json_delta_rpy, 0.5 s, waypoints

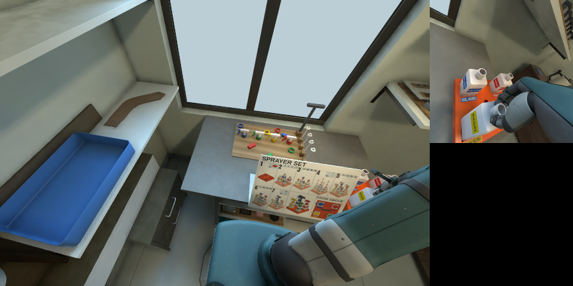R 402 -470 171, -6 2 -100, 61 -79 -5, 18, tips 15 30 124, 24 62 125, 6 63 125. Base. Camera 14 187 855, 60 11 -79, 19 -98 0

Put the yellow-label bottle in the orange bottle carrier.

{"arm": {"position": {"x": -6.3, "y": 6.7, "z": -8.7}, "rotation": {"roll": -2.5, "pitch": -1.7, "yaw": -0.2}, "grip": 0.03, "thumb": {"thumb_x": 0.7, "thumb_y": 15.7, "thumb_z": -4.9}, "index": {"index_x": -1.1, "index_y": -7.0, "index_z": -2.5}, "middle": {"middle_x": 0.0, "middle_y": -7.9, "middle_z": -3.1}}}
